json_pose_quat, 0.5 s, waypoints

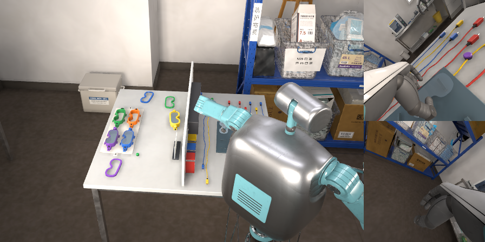R 533 -213 92, 0 0 -100, 100 9 0, 30, tips 16 24 125, 21 69 125, 4 70 126. L 379 475 23, 0 0 -100, -67 74 0, 31, tips 15 -15 108, 16 -79 108, 6 -44 74. Base. Camera -1050 -554 1483, 54 59 -60, 74 -68 1
{"right": {"position": [0.533, -0.213, 0.092], "rotation": [0.000, -0.675, -0.737, -0.001], "gripper": 0.030, "thumb": [0.016, 0.024, 0.125], "index": [0.021, 0.069, 0.125], "middle": [0.004, 0.070, 0.126]}, "left": {"position": [0.379, 0.475, 0.023], "rotation": [0.001, -0.358, 0.934, 0.000], "gripper": 0.031, "thumb": [0.015, -0.015, 0.108], "index": [0.016, -0.079, 0.108], "middle": [0.006, -0.044, 0.074]}, "base": [0.000, 0.000, 0.000]}

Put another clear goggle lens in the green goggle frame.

{"right": {"position": [0.533, -0.212, 0.092], "thumb": [0.015, 0.025, 0.125]}, "left": {"position": [0.380, 0.476, 0.012], "rotation": [0.001, -0.354, 0.935, 0.000], "gripper": 0.029, "thumb": [0.016, -0.017, 0.107], "index": [0.017, -0.076, 0.108], "middle": [0.006, -0.044, 0.075]}}
